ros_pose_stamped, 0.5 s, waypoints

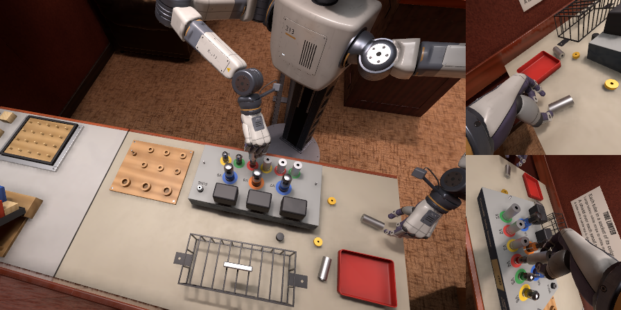R 470 98 171, 25 -7 -97, 33 94 2, 12, tips 14 29 124, 16 65 125, 6 45 63, -10 42 56, -22 42 51. L 331 553 55, 6 -26 -96, -97 -25 0, 24, tips 15 -20 124, 15 -74 125, 6 -44 74, -10 -40 66, -22 -39 60. Base. Camera 775 334 854, -32 -35 -88, -69 73 -4
right_pose: {position: {x: 0.4704, y: 0.0984, z: 0.1705}, orientation: {x: 0.166, y: 0.977, z: -0.014, w: 0.129}}
right_gripper: {position: 0.0116}
right_thumb: {thumb_x: 0.0144, thumb_y: 0.0285, thumb_z: 0.1238}
right_index: {index_x: 0.0158, index_y: 0.0655, index_z: 0.1251}
right_middle: {middle_x: 0.0064, middle_y: 0.0448, middle_z: 0.0627}
right_ring: {ring_x: -0.0100, ring_y: 0.0424, ring_z: 0.0562}
right_little: {little_x: -0.0219, little_y: 0.0421, little_z: 0.0510}
left_pose: {position: {x: 0.3314, y: 0.5532, z: 0.0553}, orientation: {x: 0.783, y: -0.607, z: 0.105, w: 0.082}}
left_gripper: {position: 0.0237}
left_thumb: {thumb_x: 0.0147, thumb_y: -0.0199, thumb_z: 0.1243}
left_index: {index_x: 0.0151, index_y: -0.0736, index_z: 0.1254}
left_middle: {middle_x: 0.0060, middle_y: -0.0436, middle_z: 0.0737}
left_ring: {ring_x: -0.0097, ring_y: -0.0398, ring_z: 0.0660}
left_little: {little_x: -0.0217, little_y: -0.0388, little_z: 0.0596}
base: {forward: 0.0000, left: 0.0000, turn_left: 0.000}

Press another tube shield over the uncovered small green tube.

right_pose: {position: {x: 0.4687, y: 0.0982, z: 0.1506}, orientation: {x: 0.167, y: 0.978, z: -0.004, w: 0.128}}
right_gripper: {position: 0.0000}
right_thumb: {thumb_x: 0.0152, thumb_y: 0.0389, thumb_z: 0.1211}
right_index: {index_x: 0.0165, index_y: 0.0559, index_z: 0.1222}
right_middle: {middle_x: 0.0064, middle_y: 0.0448, middle_z: 0.0626}
right_ring: {ring_x: -0.0101, ring_y: 0.0427, ring_z: 0.0561}
right_little: {little_x: -0.0212, little_y: 0.0414, little_z: 0.0510}
left_pose: {position: {x: 0.3309, y: 0.5497, z: 0.0394}, orientation: {x: 0.783, y: -0.608, z: 0.103, w: 0.081}}
left_gripper: {position: 0.0169}
left_thumb: {thumb_x: 0.0157, thumb_y: -0.0259, thumb_z: 0.1233}
left_index: {index_x: 0.0161, index_y: -0.0676, index_z: 0.1244}
left_middle: {middle_x: 0.0060, middle_y: -0.0436, middle_z: 0.0727}
left_ring: {ring_x: -0.0097, ring_y: -0.0408, ring_z: 0.0650}
left_little: {little_x: -0.0214, little_y: -0.0388, little_z: 0.0591}
base: {forward: 0.0000, left: -0.0001, turn_left: 0.000}
